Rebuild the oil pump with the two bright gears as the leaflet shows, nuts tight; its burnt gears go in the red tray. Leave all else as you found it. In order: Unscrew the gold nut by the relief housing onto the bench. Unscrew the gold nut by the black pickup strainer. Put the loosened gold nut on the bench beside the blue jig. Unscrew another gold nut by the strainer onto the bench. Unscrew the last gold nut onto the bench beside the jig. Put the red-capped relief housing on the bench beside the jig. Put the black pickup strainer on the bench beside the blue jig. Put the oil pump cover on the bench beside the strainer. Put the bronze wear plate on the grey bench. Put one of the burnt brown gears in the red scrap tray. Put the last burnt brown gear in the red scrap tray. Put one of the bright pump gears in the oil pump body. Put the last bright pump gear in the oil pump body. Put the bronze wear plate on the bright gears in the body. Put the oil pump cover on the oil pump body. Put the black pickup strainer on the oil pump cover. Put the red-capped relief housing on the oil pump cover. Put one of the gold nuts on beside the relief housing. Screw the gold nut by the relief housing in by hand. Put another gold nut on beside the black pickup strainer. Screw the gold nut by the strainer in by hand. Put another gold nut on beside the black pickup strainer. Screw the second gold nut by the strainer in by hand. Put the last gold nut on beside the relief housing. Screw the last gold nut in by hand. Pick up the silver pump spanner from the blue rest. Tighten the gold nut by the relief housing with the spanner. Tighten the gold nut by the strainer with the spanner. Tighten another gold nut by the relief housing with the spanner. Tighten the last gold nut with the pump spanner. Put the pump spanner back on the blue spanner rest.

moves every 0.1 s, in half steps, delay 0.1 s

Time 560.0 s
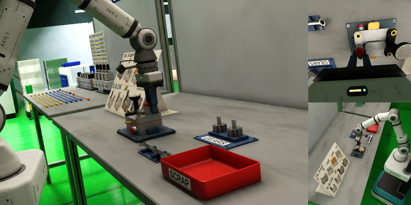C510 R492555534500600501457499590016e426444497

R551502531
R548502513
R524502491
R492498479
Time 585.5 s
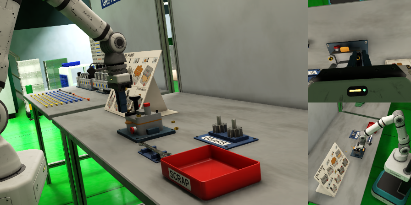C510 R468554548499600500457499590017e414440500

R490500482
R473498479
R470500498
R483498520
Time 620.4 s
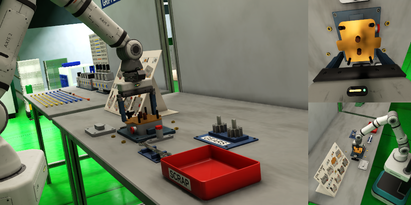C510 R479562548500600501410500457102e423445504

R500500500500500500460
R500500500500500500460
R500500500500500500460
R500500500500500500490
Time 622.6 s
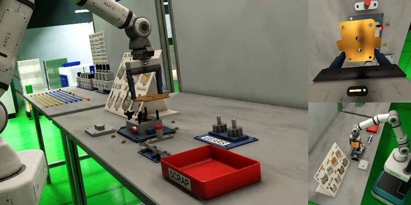C510 R492547553499600501410499457089e426446504

R583548525
R585550525
R583550525
R581550526
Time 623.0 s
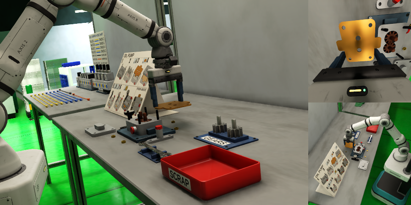C510 R510557558499600500410499457089e441459512

R576556523
R564558519
R539554511
R514546506
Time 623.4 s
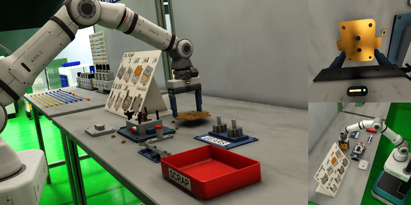C510 R523570563499600500410499457089e452473517

R501528502
R498512501
R499502498
R499504498500500500510
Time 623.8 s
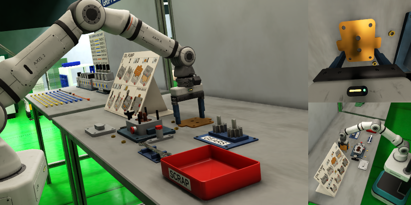C510 R523574563500600501410500457089e454475518

R499504498500500500509
hold
hold
hold
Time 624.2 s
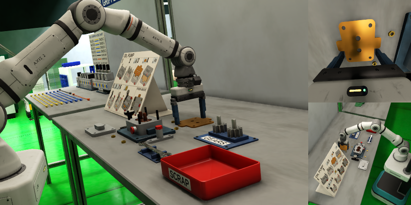C510 R523574563499600501410500457098e454475518

hold
R496484499
R486464496499500498484
R462448486
R437446477500500500477
R422450471
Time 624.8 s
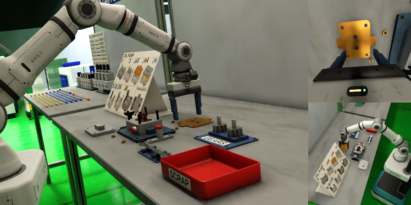C510 R518566561500600500410500457078e447465515

R415456467500500500477
R413458467
R413456467501498502477
R415456467
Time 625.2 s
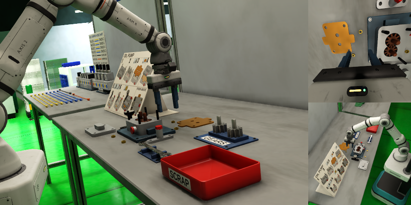C510 R500557554501600501410501457046e432450507

R418462468499500502484
R427482474
R444508479
R467534487
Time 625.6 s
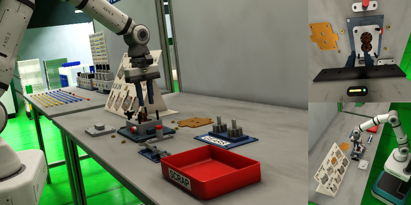C510 R484551547500600501410500456025e421443501

R486546494
R496540499
R498524501
R500510500
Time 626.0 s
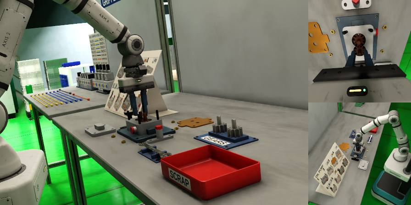C510 R480560546499600500410499456025e423444503

R500502500
hold
R500498500500500500474
hold
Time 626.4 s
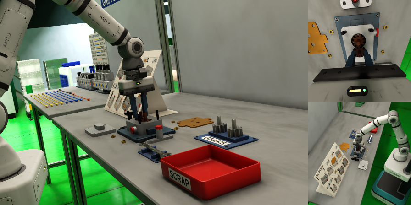C510 R480560546499600500410499456025e423444503

hold
hold
hold
hold
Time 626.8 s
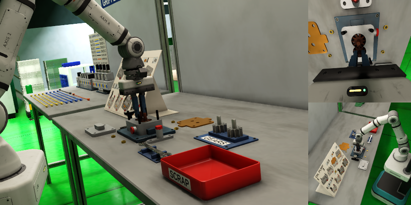C510 R480560546499600500410499456011e423444503

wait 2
R500492500
R500482500
R500464500
R499450498
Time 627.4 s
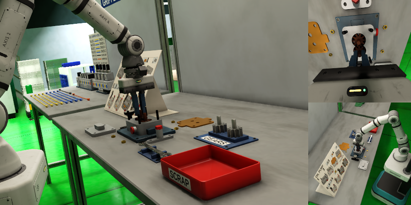C510 R481557546499600500410499456011e421443502

R503438491
R506432479
R512438463
R518454447
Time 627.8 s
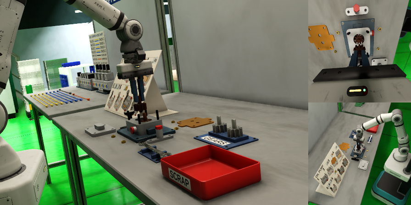C510 R482543542499600500410499456011e416440496

R526474427
R530490412
R532500403
R533504400
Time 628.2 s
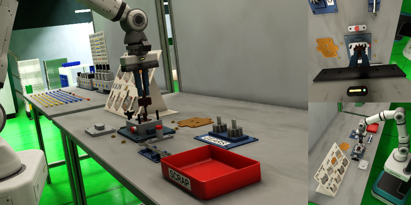C510 R488540524499600501410499456011e416438489

R532504399
R532504399
R532504399
R533506400
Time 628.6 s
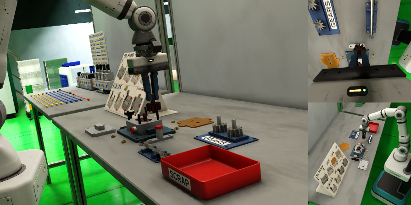C510 R495541503499600501410500456011e418438482

R534506398
R534506398
R535504400
R533504400
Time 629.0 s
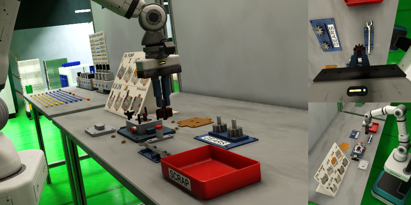C510 R503543481499600501410500456011e423440476

R532504399
R532506399
R533506400
R535504400
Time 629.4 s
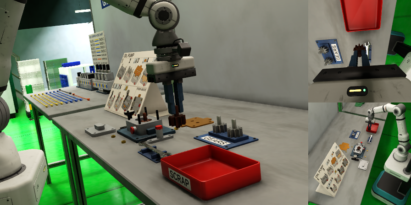C510 R510544460499600501410500456011e430443469

R535504400
R533506400498500501500
R533506400
R531506401
